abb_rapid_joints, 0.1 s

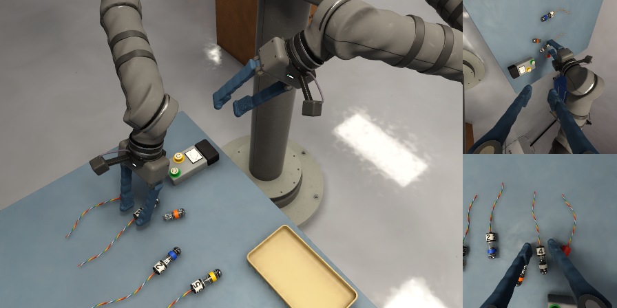R joints 78 -5 -96 50 -140 82 -136, 695 62 36, 37 -4 -93, -10 -99 0, 36. L joints 58 65 -52 128 -113 72 -95, 484 160 241, 34 -60 -72, 61 -44 66, 36. Camera 915 471 786, -49 -35 -80, -58 81 0
T_ROB_R: MoveAbsJ [77.9,-4.9,-95.9,49.6,-140.3,82.0,-136.0], vmax, fine, tool0;
T_ROB_R: g_MoveTo 36.0;
T_ROB_L: MoveAbsJ [58.3,65.4,-51.9,127.8,-112.6,71.8,-95.0], vmax, fine, tool0;
T_ROB_L: g_MoveTo 36.4;

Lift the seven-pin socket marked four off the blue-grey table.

T_ROB_R: MoveAbsJ [76.2,-5.4,-96.2,48.3,-141.0,80.0,-134.6], vmax, fine, tool0;
